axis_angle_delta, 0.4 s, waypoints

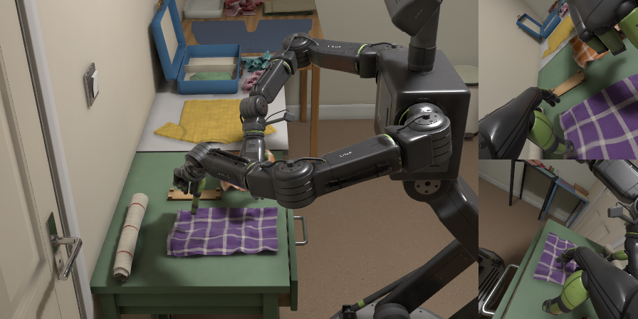R 416 -45 857, -13 4 -99, 18 98 2, 80, tips 15 -1 124, 24 94 125, 7 94 125, -10 40 66, -21 39 59. L 609 19 855, 19 0 -98, -24 97 -4, 80, tips 15 1 124, 24 -94 125, 6 -94 126, -10 -40 66, -21 -39 59. Base. Camera 398 1498 1828, 4 -87 -50, -100 -3 -3

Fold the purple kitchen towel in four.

right position: 3.1 -0.4 0.7; rotation: 0.02 0.02 -1.00 25.0; gripper: 8.1; thumb: 0.0 0.0 0.0; index: 0.0 0.0 0.0; middle: 0.0 0.0 0.0; ring: 0.0 0.0 0.0; little: 0.1 0.0 0.0
left position: -2.6 6.8 0.5; rotation: -0.21 0.23 0.95 24.6; gripper: 8.0; thumb: 0.0 0.0 0.0; index: 0.0 0.0 0.0; middle: 0.0 0.0 0.0; ring: 0.0 0.0 0.0; little: 0.0 0.0 0.0
base: 0.0 0.0 0.0
